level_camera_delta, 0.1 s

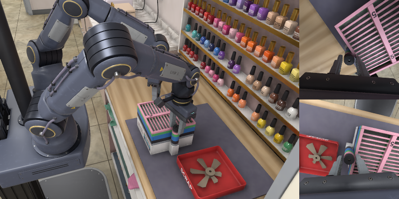R 116 610 635, -2 100 0, -59 -1 81, 35. L 47 611 828, 0 100 0, -31 1 -95, 35. Base. Camera 755, 2 61 79, 100 -3 0

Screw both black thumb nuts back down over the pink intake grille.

R500500500500500500465 L500500500500500500465 B500500500
